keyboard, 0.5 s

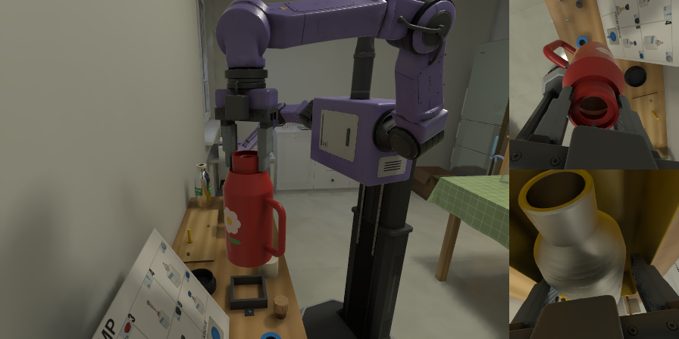R -78 516 1132, 3 85 -53, 100 0 6, 87. L -14 135 462, 0 100 0, -92 0 39, 53. Base. Camera 564, 0 31 95, 100 1 0

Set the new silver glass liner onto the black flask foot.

R> a4 r59 w4 i9 q6 j1 L> x10
